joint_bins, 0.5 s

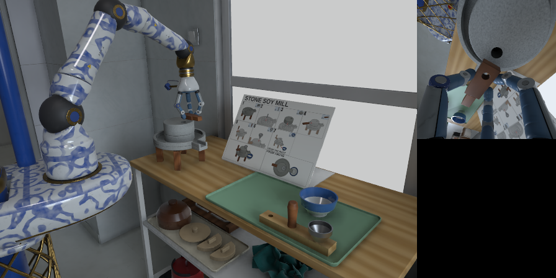R joints -31 34 -10 85 0 65 13, 528 183 222, -2 -10 -99, 99 15 -4, 30, tips 0 -30 147, 14 13 144, -15 13 144. Torso joints 551. Base. Camera 20 -918 521, 45 84 -32, 87 -48 -4

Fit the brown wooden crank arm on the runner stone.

92 163 134 61 127 168 176 28 128 128 128 128 128 128 128 128 128 128 128 128 128
